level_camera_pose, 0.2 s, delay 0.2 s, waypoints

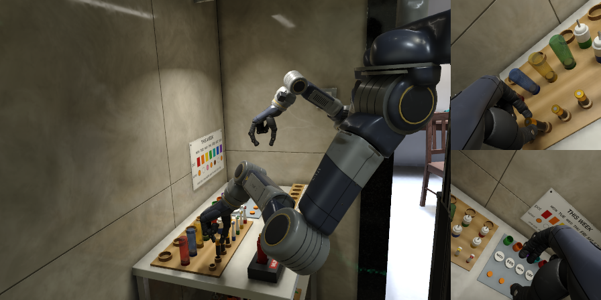R 125 242 1134, 0 100 0, -93 0 36, 39, tips 15 20 124, 24 73 125, 6 74 126, -10 41 66, -21 39 60. L -52 465 855, 0 100 0, 93 0 -36, 2, tips 15 -34 124, 16 -57 125, 6 -43 71, -9 -40 63, -21 -39 57. Base. Camera 545, -1 23 97, 100 6 0
R531561534500600500407500536039t500500500i500500500m500500500r500500500l500500500 L487616464500600500593500464002t500500500i500500500m500500500r500500500l500500500 B500500500

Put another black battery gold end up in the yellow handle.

Ri500499500r500500499 L518593466500600500593500464001t501488496i502511496m500500494r500499495l500499496
